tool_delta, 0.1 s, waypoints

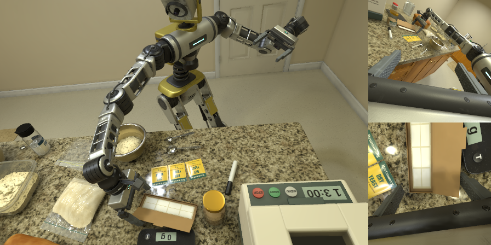R -216 657 315, 34 94 -4, -7 -2 -100, 110. L 287 445 839, -79 15 -59, -61 -34 72, 110. Camera 686, -9 69 71, 99 12 0

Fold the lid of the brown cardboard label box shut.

R496497512501500500485 L500500500
